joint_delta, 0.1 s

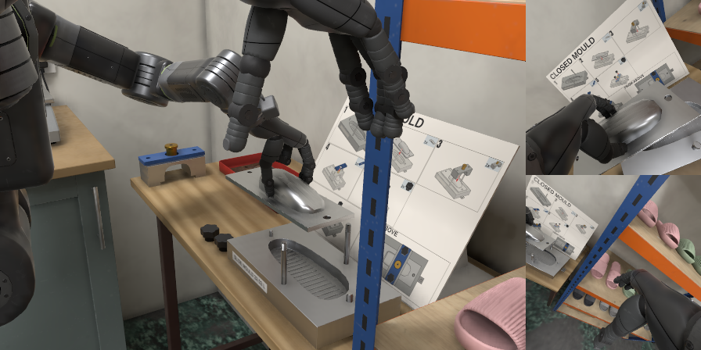R joints 102 109 -62 137 -82 87 -150, 252 -391 406, 0 0 -100, 100 0 0, 96, tips 15 -12 123, 21 106 124, 4 106 125, -13 107 122, -28 104 102. L joints 60 23 -76 112 27 -98 84, 443 37 162, 0 -1 -100, -99 -13 0, 49, tips 17 -14 125, 25 -78 125, 7 -78 125, -10 -43 56, -22 -42 51. Torso joints 378. Base. Camera 62 -744 524, 37 85 -37, 92 -40 -1

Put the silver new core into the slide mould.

R500501500502500499501500 L509416489438489493506485t505450480i496527493m498525491r500500500l501501501 T501 B500500500
